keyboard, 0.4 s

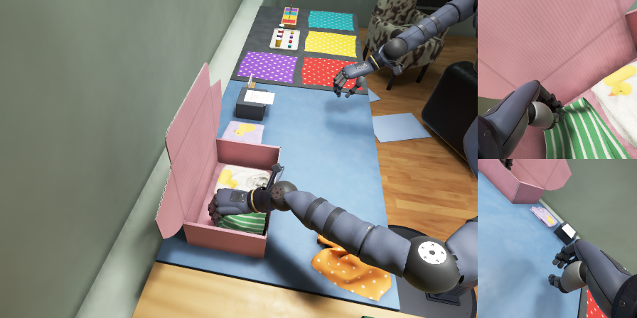R 400 676 963, -21 98 -1, -98 -21 -6, 20, tips 15 29 124, 21 65 125, 4 64 125, -13 64 121, -28 67 109. L -58 729 468, -36 93 7, 91 37 -19, 0, tips 13 -36 125, 22 -52 126, 1 -50 126, -13 -48 122, -28 -49 109. Base. Camera 1588, 0 73 68, 100 1 0

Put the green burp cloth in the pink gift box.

L> a16 f21 w4 j1
